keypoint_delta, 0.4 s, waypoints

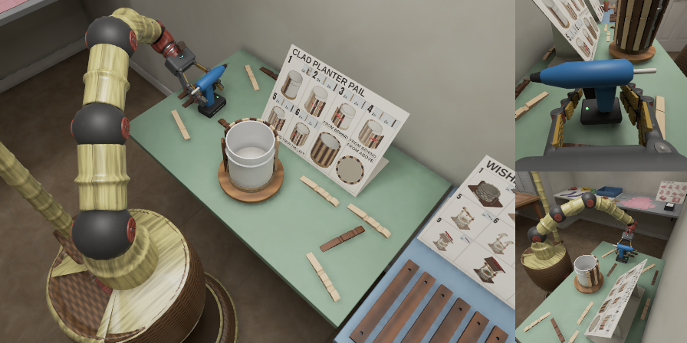R -164 920 940, 68 49 -54, -62 1 -79, 80. Base. Camera 1001, 0 83 55, 100 0 0

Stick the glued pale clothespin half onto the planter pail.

R461475530
